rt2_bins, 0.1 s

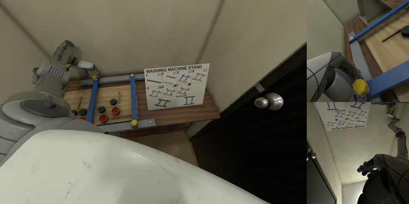R 80 -290 192, 44 -35 82, 52 85 9, 104, tips 9 -10 133, 25 112 135, 7 113 135, -11 113 131. L 523 709 82, 0 0 -100, -61 79 0, 28, tips 15 -28 134, 26 -72 136, 7 -72 135, -11 -47 60. Base. Camera 114 29 719, 49 20 -85, 38 -93 0

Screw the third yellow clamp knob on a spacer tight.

0 128 128 128 128 128 128 0 128 128 128 128 128 128 128 128 128 128 128 128 128 128 128 129 128 130 187 128 133 129 128 125 128 128 126 128 128 128 128 128 128 128
